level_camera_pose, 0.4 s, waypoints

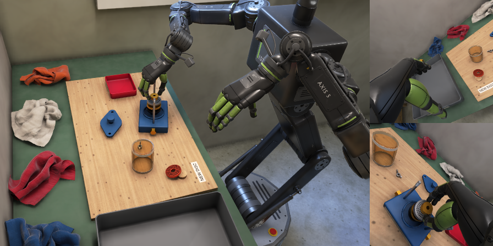R -44 791 1019, 0 100 -1, -88 -1 -47, 32, tips 14 23 124, 24 70 125, 6 70 125, -10 40 66, -21 39 59. L 169 554 643, 0 100 0, 94 0 34, 96, tips 15 12 123, 21 -106 124, 4 -106 125, -13 -107 122, -28 -104 102. Base. Camera 926, 6 67 74, 100 -9 0
R489698505500600499412499453032t500500500i500500500m500500500r500500500l500500500 L542639411500600500594500534096t500500500i500500500m500500500r500500500l500500500 B500500500

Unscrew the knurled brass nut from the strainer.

R490697503500600499412500453032t501500500 L542639410 B499500500
